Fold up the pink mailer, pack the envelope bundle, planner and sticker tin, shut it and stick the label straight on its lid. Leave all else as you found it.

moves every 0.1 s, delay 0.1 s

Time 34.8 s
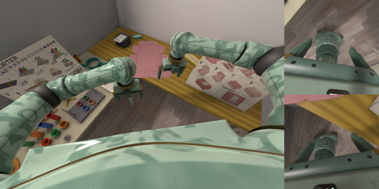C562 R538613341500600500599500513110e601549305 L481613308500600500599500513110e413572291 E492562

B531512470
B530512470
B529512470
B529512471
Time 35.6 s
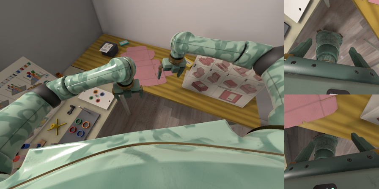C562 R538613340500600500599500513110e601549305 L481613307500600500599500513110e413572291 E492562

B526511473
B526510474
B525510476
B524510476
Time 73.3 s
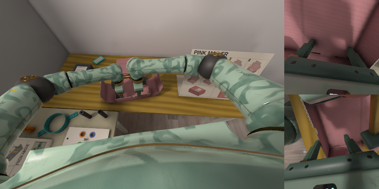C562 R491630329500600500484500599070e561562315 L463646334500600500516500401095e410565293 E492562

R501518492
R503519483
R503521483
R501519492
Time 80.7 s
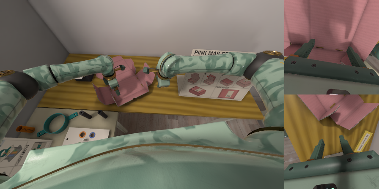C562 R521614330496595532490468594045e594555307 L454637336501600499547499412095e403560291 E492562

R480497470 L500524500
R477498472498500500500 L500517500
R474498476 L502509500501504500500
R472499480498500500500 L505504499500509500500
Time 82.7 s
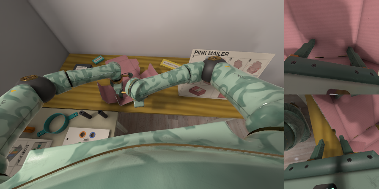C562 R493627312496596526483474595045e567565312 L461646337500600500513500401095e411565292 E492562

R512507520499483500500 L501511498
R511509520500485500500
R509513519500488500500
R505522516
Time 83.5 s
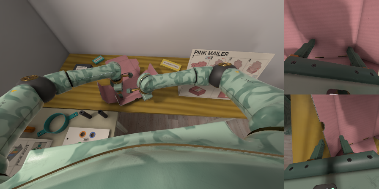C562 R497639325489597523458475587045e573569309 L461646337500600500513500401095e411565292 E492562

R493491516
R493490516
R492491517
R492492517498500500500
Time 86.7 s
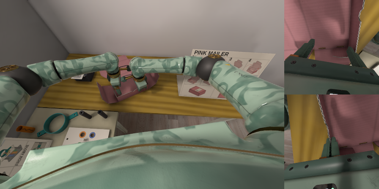C562 R494635331499600501459499591002e563564313 L461628337500600501512501401095e405553294 E492562

R499501487499509499500 L493486518502500501500
R499501488499509500500 L489493526502500501500
R499501488499509500500 L486497534503500500500
R499502488498510500500 L485501536503500500500
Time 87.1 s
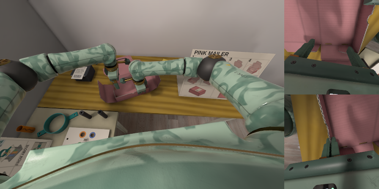C562 R493635326499600501470499595002e563564313 L457623346499600504512504401095e407552295 E492562

R498502487498510500500 L484504534504500500500
R497502487499511500500 L483510529504500501500
R497502488499510500500 L482515522504500501500
R498502492498507500500 L488512512
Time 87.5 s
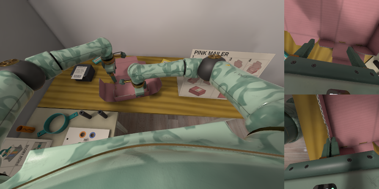C562 R492635321500600501484499599002e562564313 L450625359499600508512509401095e412554297 E492562

hold
hold
hold
L500515500
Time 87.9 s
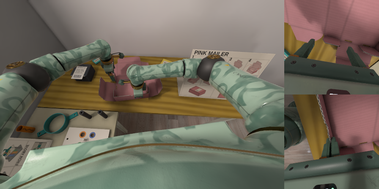C562 R492635320500600501488499599002e562564313 L448628361499599510512510401095e412555296 E492562

L500529499
L501530497500499500500
L502520494
L502507489
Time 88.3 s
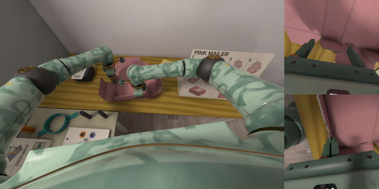C562 R492635320500600501488500599002e562564313 L449637361499599510513510401095e415561295 E492562

L502497485499500500500
L502487483497500500500
L502483481495500499500
L503483479494500499500e486488499
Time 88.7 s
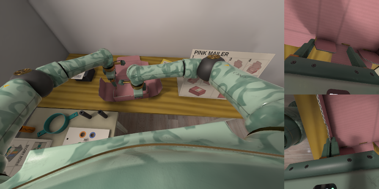C562 R492635320500600500487500599002e562564313 L449635355499600508513508401096e409559294 E492562

L503486477494500499500e487488499
L504490474494500499500
L504493472494500499500
L504499470493501499500
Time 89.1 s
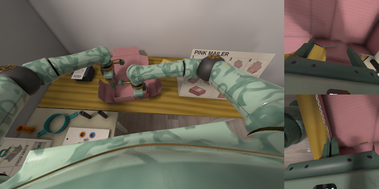C562 R492635319500600499486501599002e562564313 L450629346500600502513502401096e403554293 E492562

L504505470493501499500
L504511470493500499500
L503515472
L501515481
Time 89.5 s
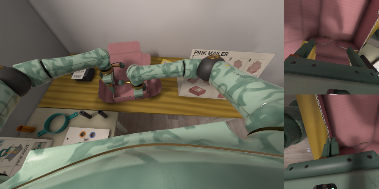C562 R492635320500600500486500599002e562564313 L452628336501600499513499401095e398554291 E492562

hold
L498510498495500500500
hold
hold
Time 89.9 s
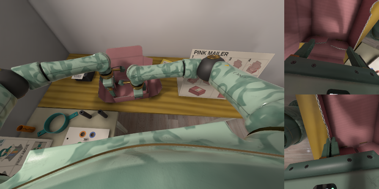C562 R492635320500600500486500599002e562564313 L452629333501600497513497401095e398554291 E492562

L498511499497499500488
L497511498498498500500
L497511497499497500500
L497509498500497500500
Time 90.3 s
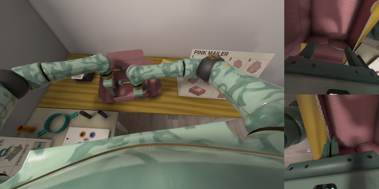C562 R492635320500600500487500599002e562564313 L452630332501600498514498401082e397555290 E492562

L497509498
hold
hold
R501499502500502500540 L498508499499500501497
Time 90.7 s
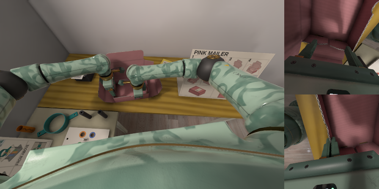C562 R492635320500600500486500599002e562564313 L452630332501600499516499401082e397555289 E492562

R501493502500502500540 L498509499500500501500
R500474502500502501540
R500458502501501501537
R504458504502501500500
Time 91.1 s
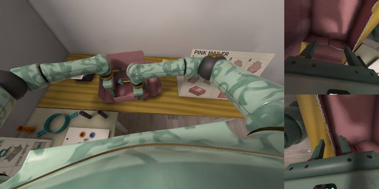C562 R492628320499600500488500599068e564558315 L452630332500600499516499401079e397555289 E492562

R509468508504501500500
R517478514505501500500
R525484521507500500500
R534488528508500501500
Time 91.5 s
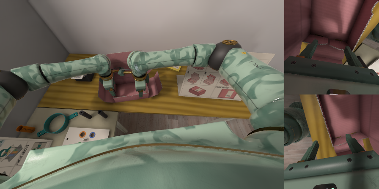C562 R497616324499600507489493599080e571551317 L452630332501600499516499401079e397555289 E492562

R541491532509501501500
R544492534510501501500
R544492534510501501500
R543492533510501501500 L498508499
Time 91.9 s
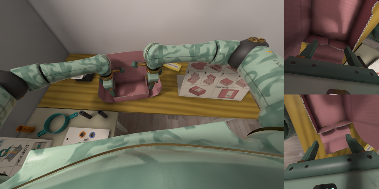C562 R514612337497598520490480597080e588549312 L452630332500600499516499401079e397555289 E492562

R541493531510501500500
R532498525508501500500
R521506517506500500500
R509518510
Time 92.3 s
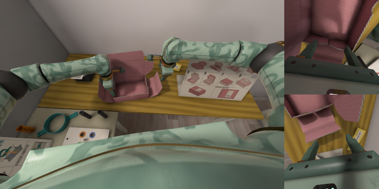C562 R529610349497595532492468594080e599549306 L452630332500600499516499401079e397555289 E492562

R502526505
R499520501
hold
hold
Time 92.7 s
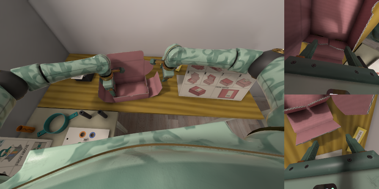C562 R531618350497594534491466594080e598553305 L452630332500600499516499401079e397555289 E492562

hold
R501511500500501500500
R502522499
R501527498500501500500
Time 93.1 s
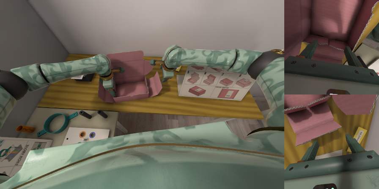C562 R531621350497594534492466594080e598555304 L452630332500600499516499401079e397555289 E492562

R498523499
R492516498
R486508498501501500500
R481499497502504500500
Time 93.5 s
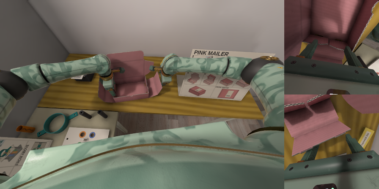C562 R530629349497594534493466594080e595559305 L452630332500600499516499401079e397555289 E492562

R477492496502507500500
R477486496502508500500
R478483496502509500500
R476485495503510500500
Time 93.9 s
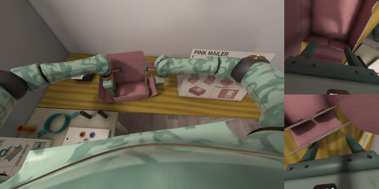C562 R521626348501593537502463593080e588559309 L452630332500600499516499401079e397555289 E492562

R474490495503511500500
R473495494503512500500
R473498494503512500500
R473501494503514500500
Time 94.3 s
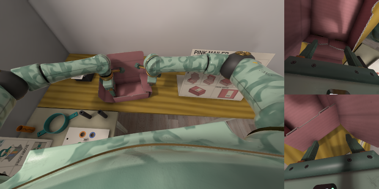C562 R511622346507591540516460590080e576560313 L452630332500600499516499401079e397555289 E492562

R474503494502515500500
R476504494501512500500
R481505496500508500500
R491505498
